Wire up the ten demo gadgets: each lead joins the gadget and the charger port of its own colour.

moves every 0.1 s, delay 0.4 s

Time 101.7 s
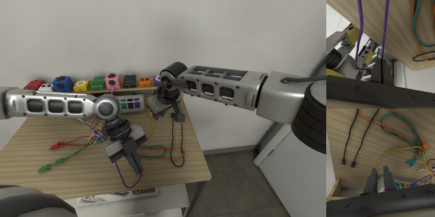C542 R496599341479594526422500437015e558533276 L482605292535584459576500565002e393542294 E525542

L480532473
L493539481499501500500
L508537491
L525525504
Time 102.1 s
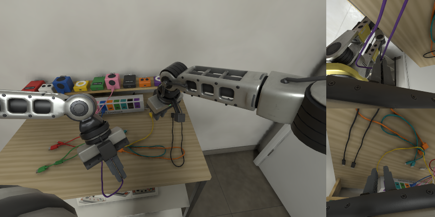C542 R496599341479594526422500437015e558533276 L469604281536584459576500565002e384533281 E525542

L537512514
L541502521
L538491523
L530478519
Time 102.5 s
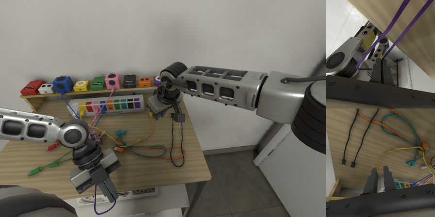C542 R496599341479594526422500437015e558533276 L468620277535584459576500565002e388540287 E525542

L517468511
L500462499
L485467488
L473482478
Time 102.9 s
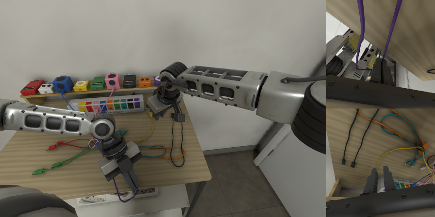C542 R496599341479594526422500437015e558533276 L482619288535584459576501565002e397548296 E525542

L470500473
L477518474
L489529481
L506533492
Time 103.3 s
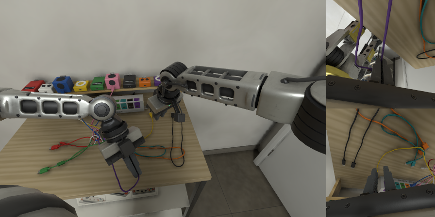C542 R496599341479594526422500437015e558533276 L479605287535584459576500565002e390540290 E525542

L516528499
L513515499
L506504496499500499500
hold
